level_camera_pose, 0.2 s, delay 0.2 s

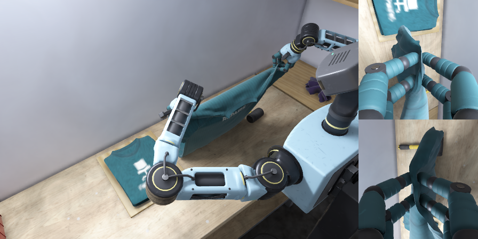R 427 736 1071, -26 89 38, 56 46 -69, 0, tips 18 -11 129, 19 6 128, -19 7 128, -19 -7 128. L -47 743 748, -25 89 37, -43 -45 78, 0, tips 18 10 129, 19 -6 128, -19 -7 128, -19 8 129. Base. Camera 2049, -3 71 71, 100 5 0
R607684518474589538556546431000t500500500i500500500m500500500r500500500 L488686437475589537457455578000t500500500i500500500m500500500r500500500 B500500500

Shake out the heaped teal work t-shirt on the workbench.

R600665528465578552548562438000t500519490i500475483m500473482r500526483 L481666447465579551460439568000t500482490i500526484m500526483r500473483
